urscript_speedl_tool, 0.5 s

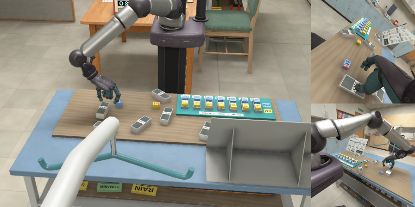R -219 953 1480, 0 100 1, 98 0 -18, 52, tips 15 13 125, 24 80 125, 6 80 125, -10 40 66, -21 39 60. Base. Camera 1037, 0 55 83, 100 0 0

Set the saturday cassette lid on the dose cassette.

speedl(in_tool([-0.006, -0.029, 0.029, -0.01, 0.01, 0.02]), a=5)
rq_move(119)
set_thumb([0.000, 0.000, 0.000])
set_index([0.000, 0.000, 0.000])
set_middle([0.000, 0.000, 0.000])
set_ring([0.000, 0.000, 0.000])
set_little([0.000, 0.000, 0.000])
set_base([0.000, 0.000, 0.000])
